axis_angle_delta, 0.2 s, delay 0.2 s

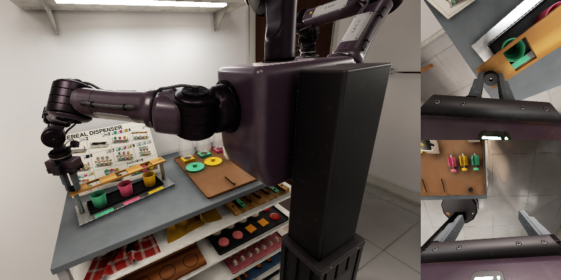R 361 -468 1210, 0 0 -100, 7 -100 0, 110. L 514 580 937, 0 0 -100, -55 -84 0, 26. Base. Camera -353 398 1355, 84 -40 -36, -46 -89 -8

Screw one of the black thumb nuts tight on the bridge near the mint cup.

right position: 0.0 0.0 0.0
left position: -0.1 0.0 0.1; rotation: 0.00 0.00 -1.00 26.8; gripper: 4.1
base: 0.0 0.0 0.0
